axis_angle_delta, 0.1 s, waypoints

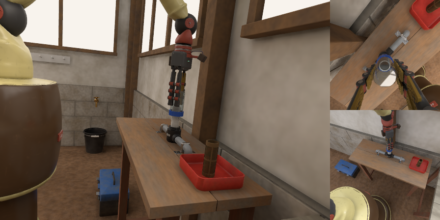R 618 -2 167, -1 -1 -100, -65 -76 1, 50. Camera 364 -792 270, 25 95 -17, 97 -24 10

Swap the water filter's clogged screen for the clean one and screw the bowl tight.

position: -0.1 0.0 -4.7; rotation: 0.22 -0.54 0.81 0.7; gripper: 3.3
